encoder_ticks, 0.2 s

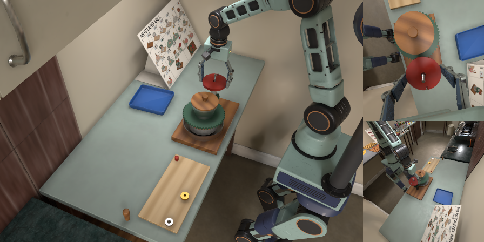R joints 12 20 -1 107 1 53 -115, 474 -106 193, 1 0 -100, 98 19 1, 99. Torso joints 373. Base. Camera 12 888 1070, 37 -59 -72, -85 -53 0
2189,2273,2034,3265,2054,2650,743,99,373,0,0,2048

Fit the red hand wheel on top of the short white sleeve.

2189,2274,2033,3266,2055,2649,748,110,373,0,0,2048
